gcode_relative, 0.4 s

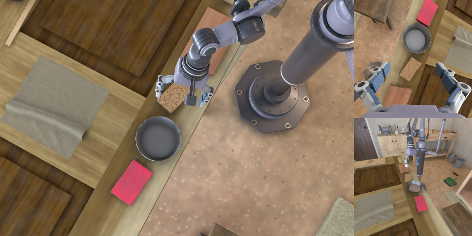R 499 147 177, 29 27 -92, 92 -34 19, 106. Camera 552 401 1226, -3 -19 -98, -98 18 0

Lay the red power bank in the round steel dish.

G91 G1 X63.4 Y64.2 Z-33.4 A11.1 B-2.4 C-9.4 S106.0
